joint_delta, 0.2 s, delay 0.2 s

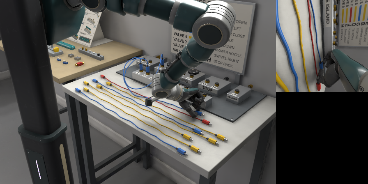R joints 19 80 -90 117 -26 -73 81, 287 -439 8, 5 -69 -72, 100 6 1, 10, tips 17 29 106, 17 65 108, 6 43 74, -10 41 66, -21 39 60. Torso joints 839. Base. Camera -656 -643 600, 79 39 -46, 43 -90 -2

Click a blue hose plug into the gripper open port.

R496488499483495503507501t500500500i500500500m500500500l500500500 B500500500
